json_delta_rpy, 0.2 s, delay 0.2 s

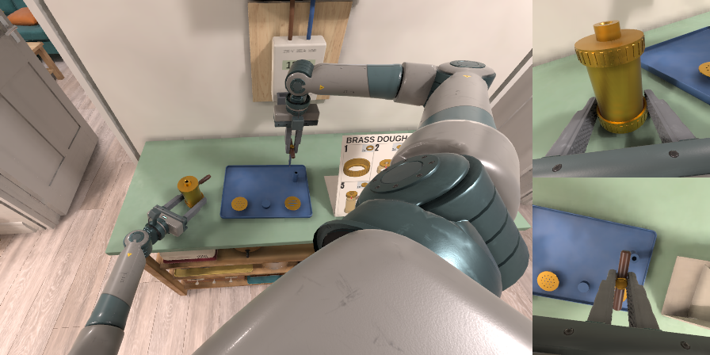R 460 -517 1034, 1 0 -100, -65 -76 0, 17. L 650 -197 857, 33 -89 -31, -94 -34 0, 71. Base. Head -44 52. Camera 108 -56 1610, 44 -43 -79, -69 -72 0

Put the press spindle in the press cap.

{"right": {"position": {"x": 25.6, "y": 44.4, "z": 10.3}, "rotation": {"roll": 0.2, "pitch": 0.0, "yaw": 5.4}, "grip": 0.00}, "left": {"grip": 0.47}}
